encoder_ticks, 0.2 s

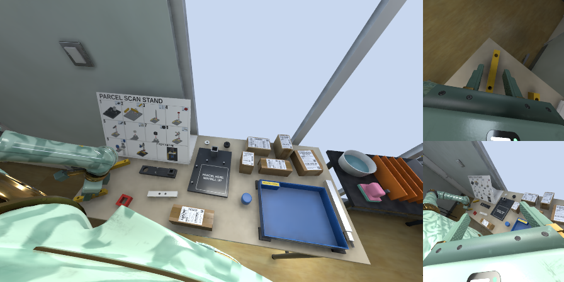R joints 40 75 2 133 -79 75 -14, 358 -204 468, 33 83 -45, 81 -50 -32, 110. L joints 3 93 -52 118 85 -98 25, 137 551 47, -43 47 -77, 74 67 -1, 42. Torso joints 360. Base. Head 22 49. Camera 130 30 593, 60 25 -76, 38 -92 0
2499,2896,2073,3559,1150,2903,1889,110,2083,3106,1454,3396,3014,934,2336,42,360,0,0,2048,2303,2611

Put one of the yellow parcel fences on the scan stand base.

2498,2896,2074,3559,1150,2903,1888,110,2078,3067,1451,3364,2985,934,2333,42,360,0,0,2048,2302,2610
